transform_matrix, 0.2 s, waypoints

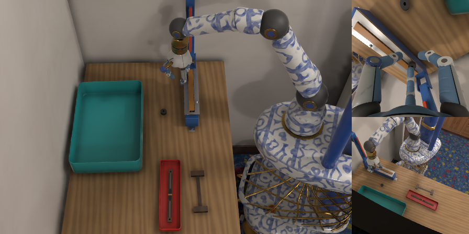R 556 13 117, 1 0 -100, 61 -80 0, 39, tips 0 -27 146, 24 14 147, -23 14 146. Camera 159 1132 1448, 21 -56 -80, -94 -33 -2
matrix: 0.796 0.605 0.008 0.556 0.605 -0.796 0.002 0.013 0.008 0.003 -1.000 0.117; gripper: 0.039; thumb: 0.000 -0.027 0.146; index: 0.024 0.014 0.147; middle: -0.023 0.014 0.146

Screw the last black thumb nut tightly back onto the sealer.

matrix: 0.411 0.912 0.004 0.564 0.912 -0.411 0.005 0.040 0.006 0.002 -1.000 0.109; index: 0.025 0.013 0.146; middle: -0.023 0.015 0.146
